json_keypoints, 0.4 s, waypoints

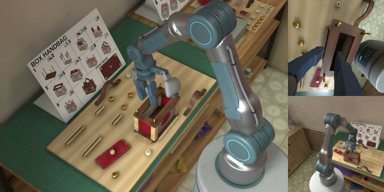R 449 9 147, -21 -4 -98, -97 -14 22, 36. Camera -260 774 1404, 45 -46 -76, -71 -70 0
{"arm": {"points": [474.2, 13.4, 264.5, 475.4, 12.4, 141.3, 421.6, 4.8, 153.4]}}

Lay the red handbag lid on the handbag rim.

{"arm": {"points": [467.1, 59.4, 306.3, 472.8, 57.2, 183.2, 419.2, 68.3, 193.2]}}
